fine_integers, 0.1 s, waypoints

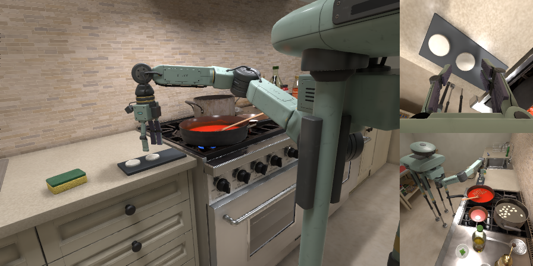R 577 431 981, 0 0 -100, 83 -56 0, 62. Base. Camera -206 433 1224, 94 -22 -27, -25 -97 -6
57744,43052,98078,-27691,-14781,5,6235,0,0,0

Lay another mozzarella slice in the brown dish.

57751,43222,96735,-27576,-14938,-123,6238,9,-28,0
